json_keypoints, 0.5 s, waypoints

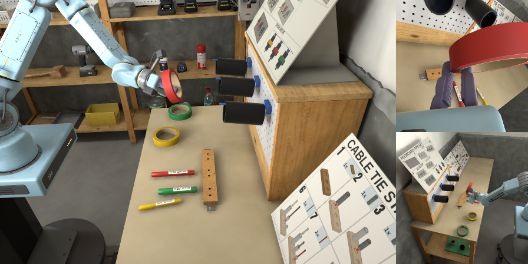R 618 49 236, 85 -50 -15, -27 -67 69, 12. Camera 705 -761 643, -2 82 -57, 100 -1 -5
{"arm": {"points": [516.2, 109.0, 254.6, 622.6, 59.6, 224.8, 613.9, 37.9, 247.3]}}

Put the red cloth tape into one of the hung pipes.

{"arm": {"points": [567.0, 98.4, 224.4, 668.0, 33.3, 216.0, 667.9, 33.6, 236.1]}}
